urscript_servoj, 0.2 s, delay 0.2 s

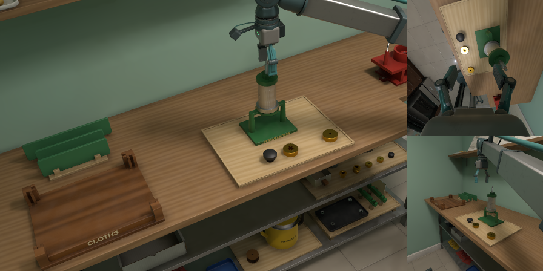R joints 26 110 236 237 0 -110 165, 835 -391 315, 0 0 -100, -20 -98 0, 75. Torso joints 613. Camera 1422 634 1035, -26 -73 -63, -91 41 -10
servoj([0.4611, 1.9202, 0.236, 0.237, -0.0045, -1.9181, 2.8836])
rq_move(57)
set_torso([0.613])

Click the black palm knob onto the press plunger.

servoj([0.3889, 1.8279, 0.226, 0.226, 0.0022, -1.8312, 2.8989])
rq_move(89)
